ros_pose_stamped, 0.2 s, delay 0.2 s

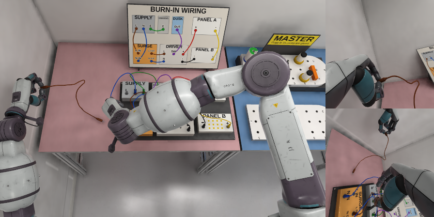R 645 175 242, 27 -41 -87, 85 53 1, 33, tips 22 31 153, 34 84 155, 9 85 154. L 814 473 278, 51 -36 -78, -85 -7 -53, 0, tips 24 -46 132, 27 -70 135, 9 -56 78. Base. Camera 216 198 1201, 38 -18 -91, -28 -96 7
right_pose: {position: {x: 0.6449, y: 0.1748, z: 0.2418}, orientation: {x: 0.469, y: 0.847, z: -0.119, w: 0.222}}
right_gripper: {position: 0.0331}
right_thumb: {thumb_x: 0.0215, thumb_y: 0.0310, thumb_z: 0.1528}
right_index: {index_x: 0.0336, index_y: 0.0844, index_z: 0.1546}
right_middle: {middle_x: 0.0092, middle_y: 0.0847, middle_z: 0.1542}
left_pose: {position: {x: 0.8144, y: 0.4725, z: 0.2781}, orientation: {x: -0.655, y: 0.680, z: -0.325, w: 0.065}}
left_gripper: {position: 0.0000}
left_thumb: {thumb_x: 0.0236, thumb_y: -0.0456, thumb_z: 0.1321}
left_index: {index_x: 0.0271, index_y: -0.0702, index_z: 0.1350}
left_middle: {middle_x: 0.0088, middle_y: -0.0557, middle_z: 0.0784}
base: {forward: 0.0000, left: 0.0000, turn_left: 0.000}

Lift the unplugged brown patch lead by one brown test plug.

right_pose: {position: {x: 0.6450, y: 0.1748, z: 0.2416}, orientation: {x: 0.469, y: 0.846, z: -0.119, w: 0.222}}
right_gripper: {position: 0.0330}
right_thumb: {thumb_x: 0.0213, thumb_y: 0.0309, thumb_z: 0.1528}
right_index: {index_x: 0.0336, index_y: 0.0846, index_z: 0.1546}
right_middle: {middle_x: 0.0092, middle_y: 0.0849, middle_z: 0.1543}
left_pose: {position: {x: 0.8136, y: 0.4792, z: 0.3331}, orientation: {x: -0.638, y: 0.650, z: -0.405, w: 0.080}}
left_thumb: {thumb_x: 0.0254, thumb_y: -0.0552, thumb_z: 0.1279}
left_index: {index_x: 0.0291, index_y: -0.0601, index_z: 0.1289}
left_middle: {middle_x: 0.0088, middle_y: -0.0553, middle_z: 0.0791}
base: {forward: 0.0001, left: -0.0001, turn_left: 0.000}
